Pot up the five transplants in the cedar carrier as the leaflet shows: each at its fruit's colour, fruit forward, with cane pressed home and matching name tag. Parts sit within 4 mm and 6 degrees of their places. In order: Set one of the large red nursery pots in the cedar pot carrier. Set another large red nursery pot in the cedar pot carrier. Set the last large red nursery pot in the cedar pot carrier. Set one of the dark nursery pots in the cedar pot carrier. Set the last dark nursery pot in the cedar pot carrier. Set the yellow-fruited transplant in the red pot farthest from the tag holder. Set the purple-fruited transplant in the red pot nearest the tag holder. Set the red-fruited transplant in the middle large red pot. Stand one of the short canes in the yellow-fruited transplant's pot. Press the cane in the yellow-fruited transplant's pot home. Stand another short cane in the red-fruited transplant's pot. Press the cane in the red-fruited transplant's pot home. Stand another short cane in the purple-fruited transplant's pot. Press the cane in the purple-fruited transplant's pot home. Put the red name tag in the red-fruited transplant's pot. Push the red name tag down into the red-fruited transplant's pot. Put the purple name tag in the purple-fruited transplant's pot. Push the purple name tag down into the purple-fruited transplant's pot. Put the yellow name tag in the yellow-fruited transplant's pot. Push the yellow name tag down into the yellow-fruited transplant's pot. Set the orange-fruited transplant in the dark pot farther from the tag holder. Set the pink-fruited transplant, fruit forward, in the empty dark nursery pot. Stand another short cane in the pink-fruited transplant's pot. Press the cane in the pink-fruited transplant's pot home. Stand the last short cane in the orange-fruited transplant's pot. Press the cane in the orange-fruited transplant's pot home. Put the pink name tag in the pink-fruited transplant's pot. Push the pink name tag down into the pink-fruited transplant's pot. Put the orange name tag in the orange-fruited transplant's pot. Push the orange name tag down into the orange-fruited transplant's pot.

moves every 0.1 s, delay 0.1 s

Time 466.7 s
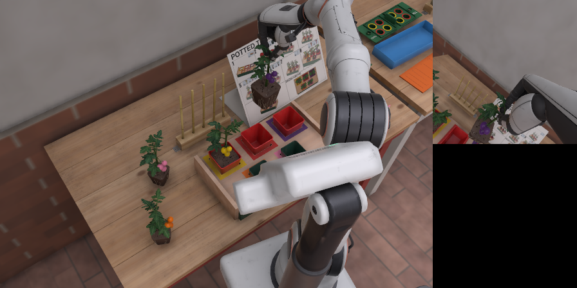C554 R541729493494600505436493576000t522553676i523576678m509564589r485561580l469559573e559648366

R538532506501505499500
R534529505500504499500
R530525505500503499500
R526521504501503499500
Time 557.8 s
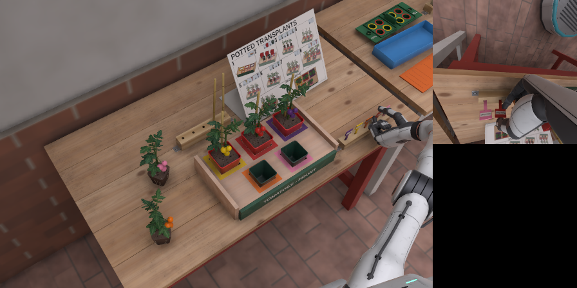C554 R648817506471518594461587471010t520543676i522587677m510562595r486559585l470557577e621733377

Rt502506499i501497499m500500498r500501498l500501498
Rm500501498r500501498
Rt502502499i500500499m499500501r500500501l501499501
Rt501495500i499507501m499501505r499500504l501497504
Rt501491500i499511501m499499510r500498509l501497505
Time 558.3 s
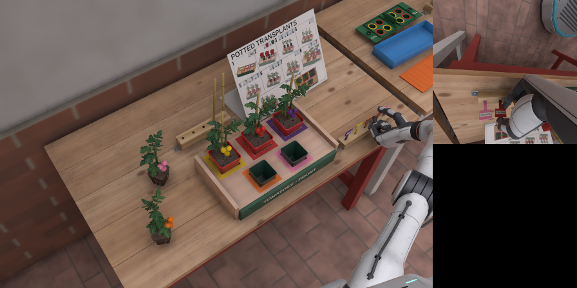C554 R648817506471518594461587471010t520544676i522587677m509563595r486559585l470557577e621733377

Rt501491501i499510501m500499508r500498507l501498504
Ri499509501m500499505r500498505
Rt500498500i499508501m500500503l500500502
Ri499508501
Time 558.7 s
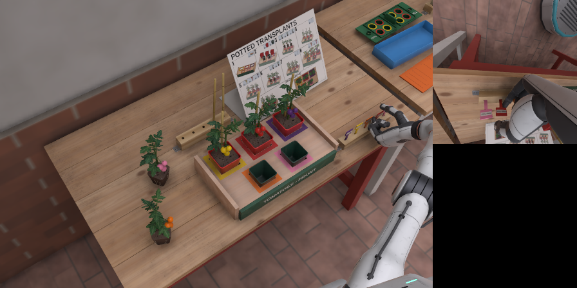C554 R649817507471518594461587471022t521534677i522594678m509561604r486557593l470554582e621733377

Ri499509501l500501502
Ri499509501
R499502497i499509501l501501502
R498503492i499509501
R498503486i499505501
R502502480t500501500
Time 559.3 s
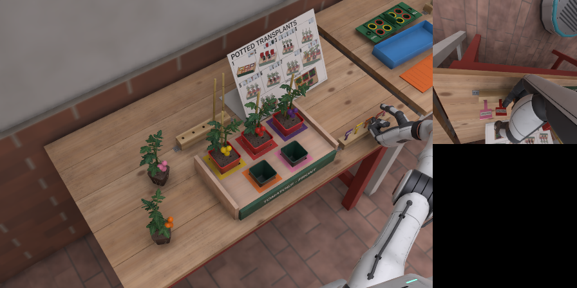C554 R649816506471518594461587471023t521534676i522596678m509561605r486557594l470555585e621732377

R503499476
R493492474
R480488472i500499499
R472486472i500498499
